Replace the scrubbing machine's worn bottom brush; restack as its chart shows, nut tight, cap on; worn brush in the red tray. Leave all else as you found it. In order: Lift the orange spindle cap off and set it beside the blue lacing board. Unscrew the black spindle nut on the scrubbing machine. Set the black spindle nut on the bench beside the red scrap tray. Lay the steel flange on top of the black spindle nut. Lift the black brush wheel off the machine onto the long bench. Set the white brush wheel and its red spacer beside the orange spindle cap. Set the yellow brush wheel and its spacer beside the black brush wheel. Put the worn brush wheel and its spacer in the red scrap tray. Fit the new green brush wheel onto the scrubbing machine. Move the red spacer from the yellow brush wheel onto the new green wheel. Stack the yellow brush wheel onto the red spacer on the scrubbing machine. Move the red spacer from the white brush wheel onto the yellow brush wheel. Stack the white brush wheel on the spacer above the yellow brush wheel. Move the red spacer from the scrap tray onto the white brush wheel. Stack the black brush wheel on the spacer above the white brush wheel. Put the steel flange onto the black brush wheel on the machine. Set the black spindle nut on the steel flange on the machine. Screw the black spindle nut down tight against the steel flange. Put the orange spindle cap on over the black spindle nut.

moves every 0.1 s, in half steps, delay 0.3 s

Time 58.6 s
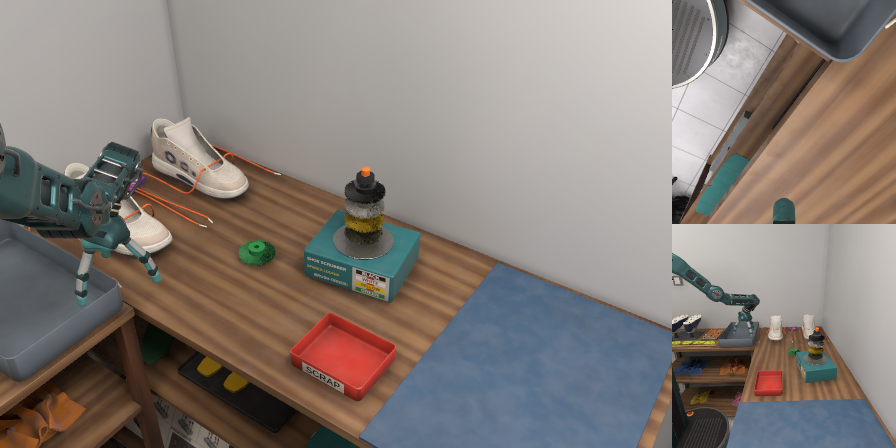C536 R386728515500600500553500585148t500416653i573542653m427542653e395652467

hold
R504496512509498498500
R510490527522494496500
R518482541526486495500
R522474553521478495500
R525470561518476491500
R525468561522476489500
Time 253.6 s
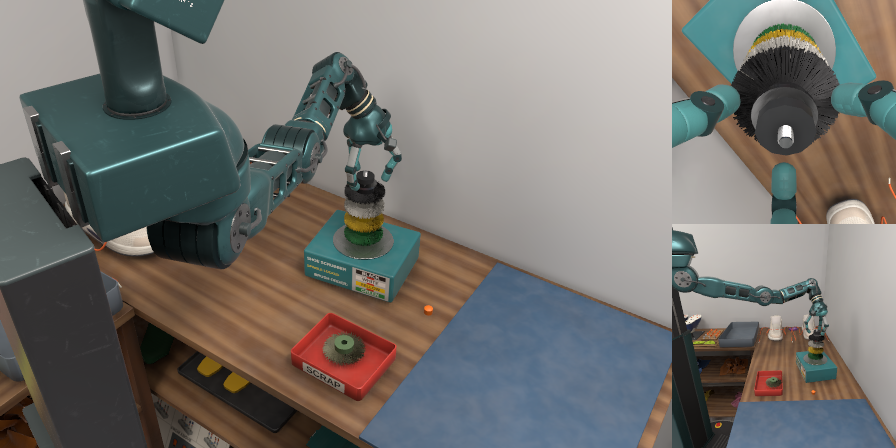C536 R514698563500600500400500501065t500461653i536521653m465520652e479649500

R500502500500464500500t500513496i484491494m516491495
R501500502500464500500t500503499i496498499m503498499
R502500499500466500500t500496501i504502501m497502501
R502500499501466502500i508505503m493504503
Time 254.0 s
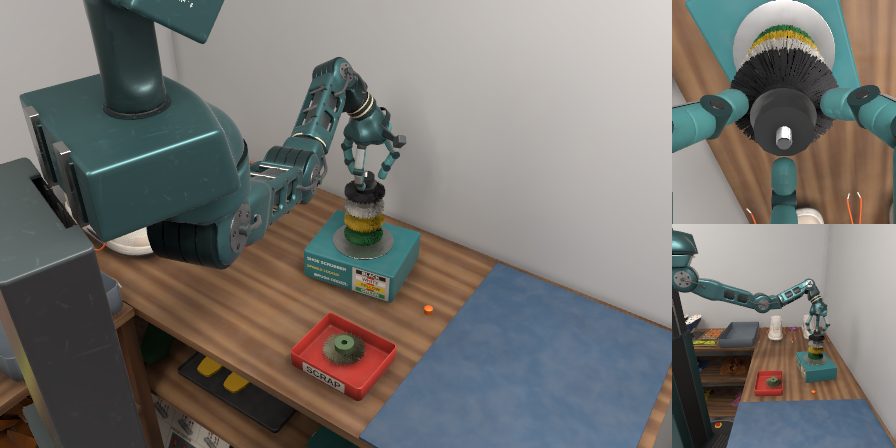C536 R514698563500600500403500475053t500466652i530517652m469518652e479657497

R500500500501466502500i505503502
R500500500500466500500
R500502500500466500500
R500500500500466500500
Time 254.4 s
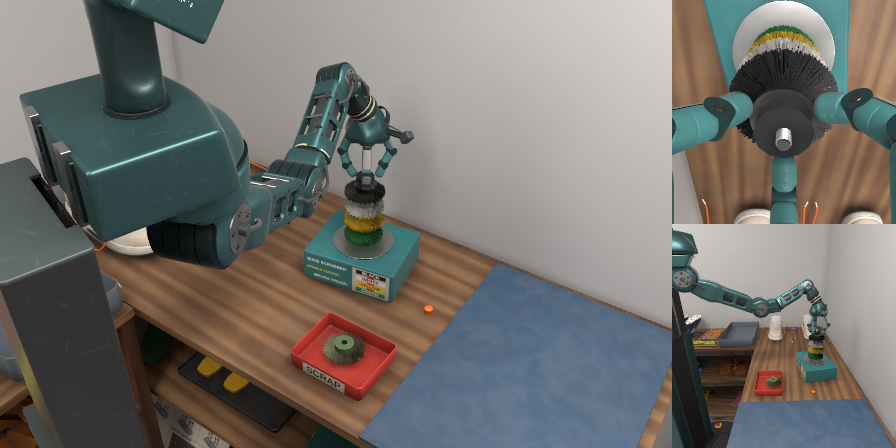C536 R514698563500600500413500451049t500467652i528516652m472516652e480662495

R500500500500466500500t500503500i496498499m504498499
R500500500500468500500t500504500i495497499m505497499
R500500500500472500500t500504500i495497500m505497500
R500500500501482502500t500504500i496498500m504498500
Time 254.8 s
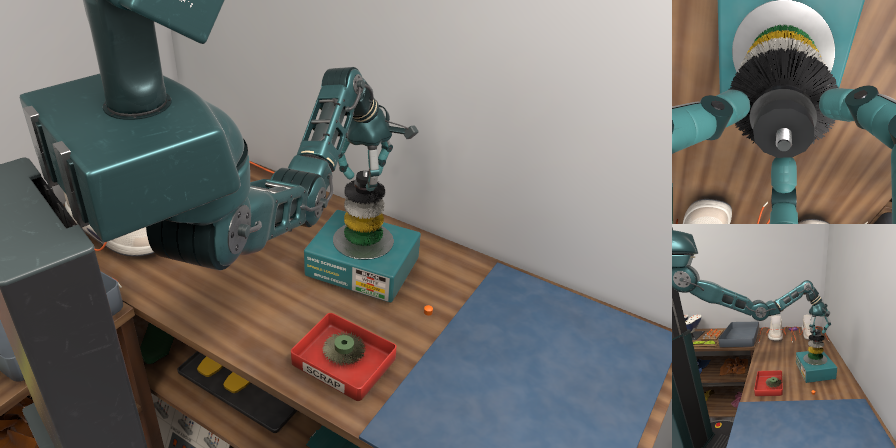C536 R514698563500600500429500430052t500466652i530517653m470517653e481665493

Rt500504500i496498500m504498500
Rt500504500i496498500m504498500
Rt500504500i496498500m501500500
Rt500504500i501500500
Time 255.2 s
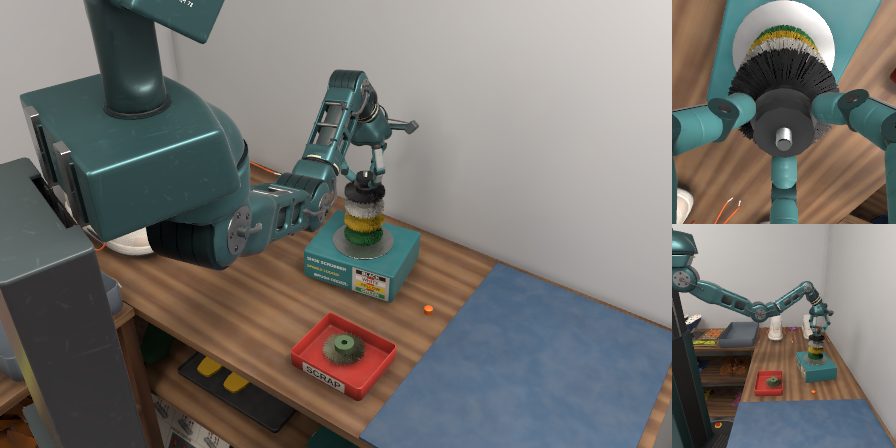C536 R514698563500600500444500417041t500471652i525514652m475514652e483666491

Rt500507498i490494496m510494496
Rt500519491i475485485m527485485
Rt500525486i467481478m533481478
R500498500500502500500t500525486m533481478
R500498500500512500500t500525486i468482478m533481477
